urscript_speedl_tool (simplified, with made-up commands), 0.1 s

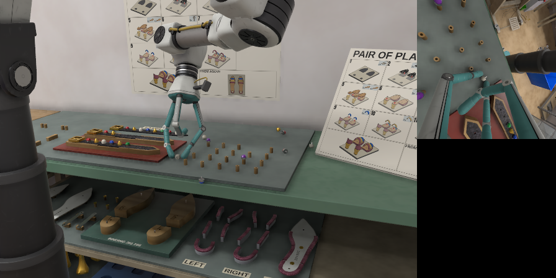R -91 336 951, -13 87 -48, -95 -25 -20, 39, tips 0 -17 200, -38 -22 123, -15 9 200. Base. Camera 361, -1 30 95, 100 3 0

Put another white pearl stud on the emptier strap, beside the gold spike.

speedl(in_tool([-0.003, 0.001, 0.003, 0.00, 0.00, 0.00]), a=5)
rq_move(202)
set_thumb([0.000, 0.007, 0.009])
set_index([0.000, 0.000, 0.000])
set_middle([0.011, -0.006, 0.000])
set_base([0.000, 0.000, 0.00])
